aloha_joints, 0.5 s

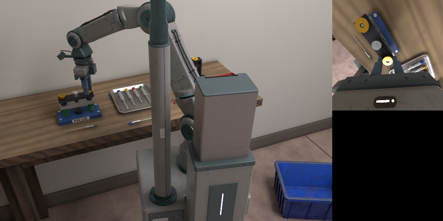R joints -34 26 20 92 -10 64 160, 407 390 119, 0 -1 -100, 97 -25 0, 29. Torso joints 349. Base. Camera -820 242 808, 82 -12 -56, -15 -99 -1
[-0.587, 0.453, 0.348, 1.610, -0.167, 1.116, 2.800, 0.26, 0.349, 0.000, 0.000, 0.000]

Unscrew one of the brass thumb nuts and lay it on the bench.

[-0.439, 0.480, 0.557, 1.616, -0.280, 1.128, 1.942, 0.00, 0.349, 0.000, 0.000, 0.000]
